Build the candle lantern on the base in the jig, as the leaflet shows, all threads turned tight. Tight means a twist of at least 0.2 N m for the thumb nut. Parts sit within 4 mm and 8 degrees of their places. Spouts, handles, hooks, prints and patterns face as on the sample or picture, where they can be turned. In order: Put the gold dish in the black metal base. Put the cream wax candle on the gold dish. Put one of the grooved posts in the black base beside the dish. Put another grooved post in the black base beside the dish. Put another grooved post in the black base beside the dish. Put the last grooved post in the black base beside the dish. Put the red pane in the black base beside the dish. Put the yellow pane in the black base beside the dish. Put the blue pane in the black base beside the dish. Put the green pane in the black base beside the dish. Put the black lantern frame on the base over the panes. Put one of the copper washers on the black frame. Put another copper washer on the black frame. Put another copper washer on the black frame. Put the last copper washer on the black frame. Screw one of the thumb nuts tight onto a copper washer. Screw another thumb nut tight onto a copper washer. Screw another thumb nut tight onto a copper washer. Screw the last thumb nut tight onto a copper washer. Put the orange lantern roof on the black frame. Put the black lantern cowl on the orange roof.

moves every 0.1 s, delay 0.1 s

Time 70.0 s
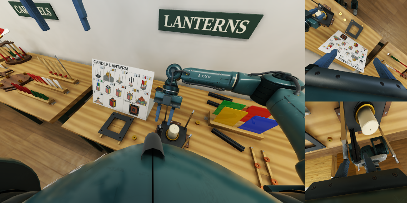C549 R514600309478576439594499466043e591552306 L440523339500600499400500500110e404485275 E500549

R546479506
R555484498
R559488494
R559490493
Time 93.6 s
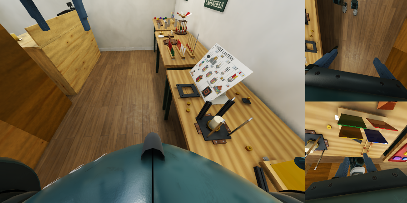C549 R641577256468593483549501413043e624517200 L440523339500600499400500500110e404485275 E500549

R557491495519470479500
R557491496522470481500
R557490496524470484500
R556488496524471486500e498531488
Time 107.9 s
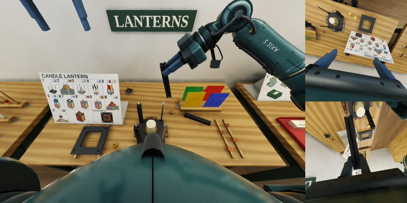C549 R512553333428570501499501400022e609546296 L440523339500600499400500500110e404485275 E500549

hold
hold
R503505498
R505510497
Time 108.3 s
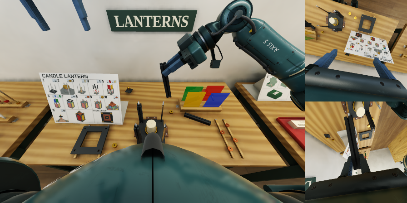C549 R513553333428570501499501400022e609546296 L440523339500600499400500500110e404485275 E500549

R505511497
R504509497
R503506498
hold
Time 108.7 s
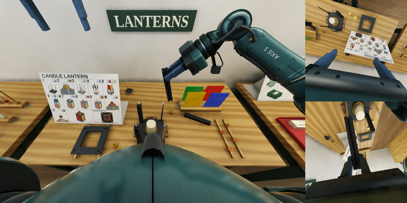C549 R515558332428570501499501400022e611549293 L440523339500600499400500500110e404485275 E500549

hold
hold
R500501501500501504500
R501502501500501509500
R501501501500500510500
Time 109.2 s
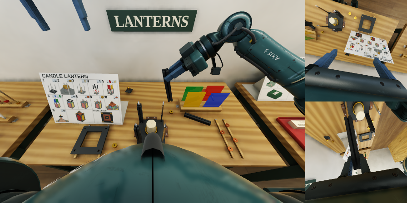C549 R515558332427568502499501400022e612550292 L440523339500600499400500500110e404485275 E500549

R500501501500500508500
R500500501500500506500
R500500500500500505500
R500500500500500505500
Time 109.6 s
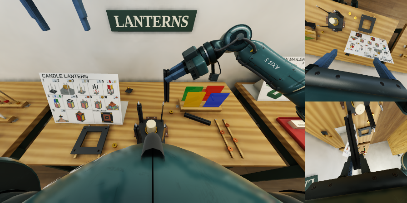C549 R515559332419558502498501400022e615554289 L440523339500600499400500500110e404485275 E500549

R501501500500500505500
R501501501500500505500
R501501501500500504500
hold
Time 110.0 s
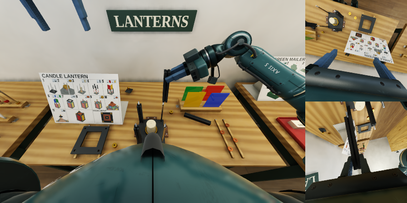C549 R515559332415552502498501400022e616557286 L440523339500600499400500500110e404485275 E500549

R500500500500500501500
hold
hold
hold
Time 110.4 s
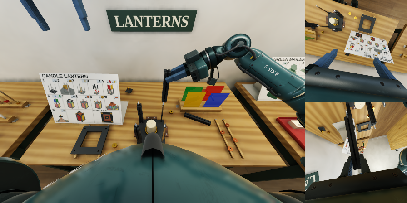C549 R515560332414550502498501400022e616558286 L440523339500600499400500500110e404485275 E500549

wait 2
R499501500
R499502500
R499504500
R500505500
R500505500
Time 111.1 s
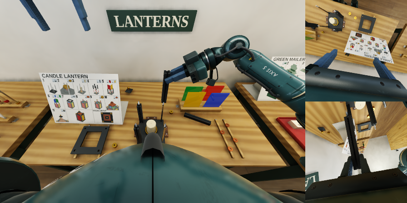C549 R515561332414550502498501400022e616558286 L440523339500600499400500500110e404485275 E500549

R500504500
R500504500
R500504500
R500504500
